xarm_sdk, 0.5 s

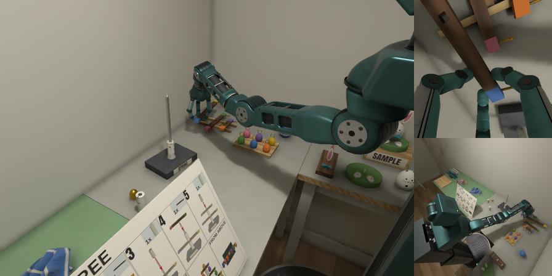R 719 -167 90, 6 2 -100, -74 67 -3, 30, tips 0 -24 154, 19 11 155, -21 12 152. Base. Camera 32 612 617, 54 -66 -53, -77 -64 1
arm.set_servo_cartesian([718.5, -167.1, 89.9, -178.3, 3.0, -131.9])
arm.set_gripper_position(172)
arm.move_thumb(0.0, -23.7, 153.5)
arm.move_index(19.0, 11.0, 154.6)
arm.move_middle(-20.8, 12.0, 152.4)
base.move(0.0, 0.0, 0.0)

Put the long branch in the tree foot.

arm.set_servo_cartesian([718.4, -167.2, 134.3, -178.3, 3.0, -131.9])
arm.set_gripper_position(86)
arm.move_thumb(0.0, -18.9, 151.8)
arm.move_index(4.4, 2.2, 147.7)
arm.move_middle(-17.9, 9.9, 151.5)
base.move(-0.2, 0.0, 0.0)
